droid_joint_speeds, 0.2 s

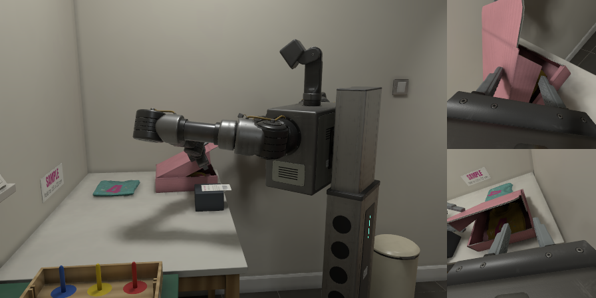R joints 106 62 -121 113 -5 -4 -84, 618 -247 175, 66 65 -39, 68 -73 -6, 45. L joints 98 33 -111 118 -14 -22 39, 555 4 138, 45 -74 -50, -63 14 -76, 72. Torso joints 596. Base. Camera -487 1250 534, 58 -79 -21, -80 -59 0

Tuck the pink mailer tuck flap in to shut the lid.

[0.29, -0.14, 0.12, 0.26, -0.54, -0.37, 0.98, 0.59, -0.18, 0.03, 0.03, 0.05, 0.27, -0.21, -0.27, 0.35, 0.000, 0.000, 0.000, 0.00]
